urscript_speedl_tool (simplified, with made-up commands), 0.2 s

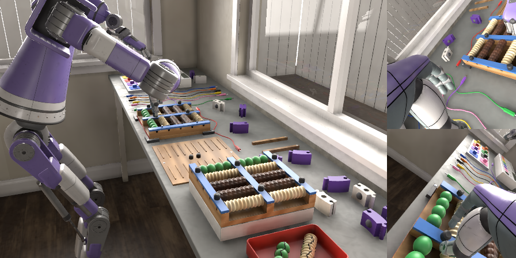R -164 547 1473, 0 100 0, -31 0 95, 15, tips 15 25 124, 15 67 125, 7 44 67, -10 41 61. L -265 415 1750, 0 100 0, -98 0 20, 61, tips 15 -9 124, 21 -85 125, 4 -85 125, -12 -85 122. Base. Camera 611, 0 39 92, 100 1 0

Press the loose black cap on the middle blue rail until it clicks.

right: speedl(in_tool([0.000, -0.059, -0.044, 0.00, 0.00, -0.04]), a=5)
right: rq_move(215)
right: set_thumb([0.000, 0.000, 0.000])
right: set_index([0.000, 0.000, 0.000])
right: set_middle([0.000, 0.016, 0.011])
right: set_ring([-0.001, 0.001, 0.006])
left: speedl(in_tool([0.000, 0.000, 0.000, 0.00, 0.00, 0.00]), a=5)
left: rq_move(93)
left: set_thumb([0.000, 0.000, 0.000])
left: set_index([0.000, 0.000, 0.000])
left: set_middle([0.000, 0.000, 0.000])
left: set_ring([0.000, 0.000, 0.000])
set_base([0.000, 0.000, 0.00])
